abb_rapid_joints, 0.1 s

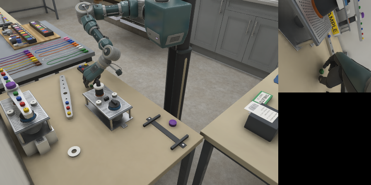R joints 90 18 -114 115 40 -92 82, 481 -5 817, 11 -45 -89, 97 26 -1, 15, tips 15 26 125, 15 67 125, 7 43 74, -10 40 66, -22 39 59. Torso joints 628. Base. Camera 666 937 1458, -36 -71 -60, -89 46 -1
MoveAbsJ [89.9,17.9,-113.9,115.3,40.2,-91.6,82.3], vmax, fine, tool0;
g_MoveTo 14.6;
Set_thumb [15.2,25.8,124.6];
Set_index [15.2,67.5,125.1];
Set_middle [6.5,43.3,73.9];
Set_ring [-9.7,40.3,66.3];
Set_little [-21.5,38.6,59.4];
Set_torso [627.8];
Set_base [0.0,0.0,0.0];

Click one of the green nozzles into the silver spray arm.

MoveAbsJ [89.7,14.3,-114.5,112.9,41.6,-96.0,82.1], vmax, fine, tool0;
g_MoveTo 14.0;
Set_thumb [15.3,26.6,123.8];
Set_index [14.6,68.4,125.8];
Set_middle [6.5,43.4,73.5];
Set_little [-21.5,38.6,59.6];
